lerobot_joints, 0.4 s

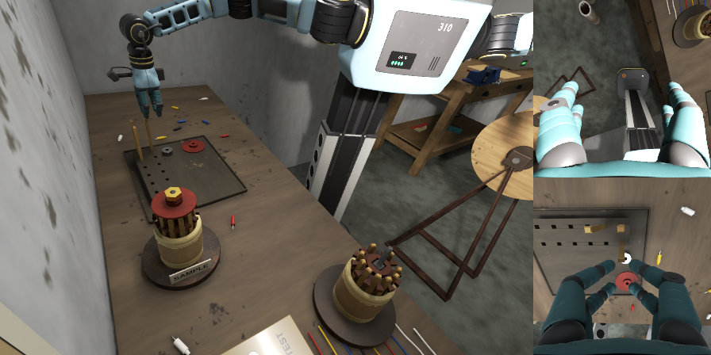R joints 83 130 -105 74 -80 72 -87, 49 -728 1001, 0 0 -100, -88 -48 0, 17, tips 18 -16 131, 19 17 131, -19 17 131, -19 -17 131. L joints 120 43 -93 104 -65 101 -27, 421 150 1259, 0 0 -100, 0 -100 0, 112, tips 19 66 131, 19 -66 131, -19 -66 131, -19 66 131. Torso joints 811. Base. Camera 819 -469 1390, -76 13 -63, 7 99 11
{"right_j1.pos": 83.0, "right_j2.pos": 129.5, "right_j3.pos": -104.6, "right_j4.pos": 73.7, "right_j5.pos": -79.6, "right_j6.pos": 72.1, "right_j7.pos": -86.6, "right_grip.pos": 15, "right_thumb_x.pos": 18.3, "right_thumb_y.pos": -16.4, "right_thumb_z.pos": 130.5, "right_index_x.pos": 18.6, "right_index_y.pos": 16.9, "right_index_z.pos": 130.8, "right_middle_x.pos": -18.6, "right_middle_y.pos": 17.1, "right_middle_z.pos": 130.5, "right_ring_x.pos": -18.6, "right_ring_y.pos": -16.8, "right_ring_z.pos": 130.6, "left_j1.pos": 120.1, "left_j2.pos": 43.2, "left_j3.pos": -93.3, "left_j4.pos": 104.0, "left_j5.pos": -64.5, "left_j6.pos": 101.1, "left_j7.pos": -27.3, "left_grip.pos": 100, "left_thumb_x.pos": 18.6, "left_thumb_y.pos": 66.1, "left_thumb_z.pos": 131.0, "left_index_x.pos": 18.6, "left_index_y.pos": -66.1, "left_index_z.pos": 131.0, "left_middle_x.pos": -18.6, "left_middle_y.pos": -66.1, "left_middle_z.pos": 131.0, "left_ring_x.pos": -18.6, "left_ring_y.pos": 66.1, "left_ring_z.pos": 131.0, "t1.pos": 810.9, "forward.pos": 0.0, "left.pos": 0.0, "turn_left.pos": 0.0}

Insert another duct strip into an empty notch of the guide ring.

{"right_j1.pos": 84.6, "right_j2.pos": 128.2, "right_j3.pos": -108.6, "right_j4.pos": 72.5, "right_j5.pos": -79.3, "right_j6.pos": 69.2, "right_j7.pos": -85.6, "right_grip.pos": 15, "right_thumb_x.pos": 18.3, "right_thumb_y.pos": -16.4, "right_thumb_z.pos": 130.6, "right_index_x.pos": 18.6, "right_index_y.pos": 16.7, "right_index_z.pos": 130.8, "right_middle_x.pos": -18.6, "right_middle_y.pos": 16.6, "right_middle_z.pos": 130.5, "right_ring_x.pos": -18.6, "right_ring_y.pos": -16.9, "right_ring_z.pos": 130.5, "left_j1.pos": 120.1, "left_j2.pos": 43.2, "left_j3.pos": -93.2, "left_j4.pos": 104.0, "left_j5.pos": -64.5, "left_j6.pos": 101.1, "left_j7.pos": -27.3, "left_grip.pos": 100, "left_thumb_x.pos": 18.6, "left_thumb_y.pos": 66.1, "left_thumb_z.pos": 131.0, "left_index_x.pos": 18.6, "left_index_y.pos": -66.1, "left_index_z.pos": 131.0, "left_middle_x.pos": -18.6, "left_middle_y.pos": -66.1, "left_middle_z.pos": 131.0, "left_ring_x.pos": -18.6, "left_ring_y.pos": 66.1, "left_ring_z.pos": 131.0, "t1.pos": 810.9, "forward.pos": 0.0, "left.pos": 0.0, "turn_left.pos": 0.0}
